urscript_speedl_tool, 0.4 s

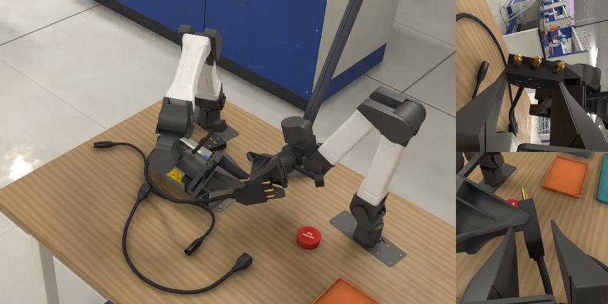R 96 1050 1200, 84 43 -33, -26 -22 -94, 43. L 134 1077 1197, -76 8 -64, -33 -90 28, 53. Camera 1234, 4 63 78, 100 -6 0

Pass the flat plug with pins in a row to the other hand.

speedl(in_tool([-0.010, -0.011, -0.006, 0.11, -0.02, -0.04]), a=5) # right
rq_move(109) # right
speedl(in_tool([-0.002, 0.000, 0.000, 0.00, -0.01, 0.00]), a=5) # left
rq_move(108) # left
